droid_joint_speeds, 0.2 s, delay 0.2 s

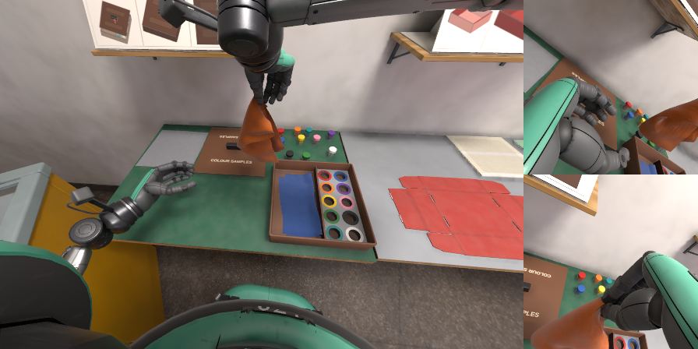R joints 121 14 -97 105 64 -88 106, 491 69 366, 24 9 -97, 95 -22 21, 0, tips 13 41 125, 20 50 126, 4 50 125, -12 47 121, -28 49 110. L joints -38 19 25 131 100 -32 14, 379 249 195, 46 -87 -16, -89 -46 0, 45, tips 15 -17 124, 21 -77 126, 4 -77 126, -13 -77 122, -28 -79 110. Torso joints 273. Base. Head 8 46. Camera 120 11 561, 62 10 -78, 14 -99 -1

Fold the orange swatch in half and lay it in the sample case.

[0.06, 0.09, -0.05, 0.01, 0.11, 0.30, -0.63, 1.00, 0.000, 0.000, 0.000, 0.000, 0.000, 0.000, 0.000, 0.000, 0.000, 0.000, 0.000, 0.000, 0.000, 0.000, 0.000, 0.00, 0.00, 0.00, 0.00, 0.00, 0.00, 0.00, 0.54, 0.000, 0.000, 0.000, 0.000, 0.000, 0.000, 0.000, 0.000, 0.000, 0.000, 0.000, 0.000, 0.000, 0.000, 0.000, 0.000, 0.000, 0.000, 0.00, 0.00, 0.00]
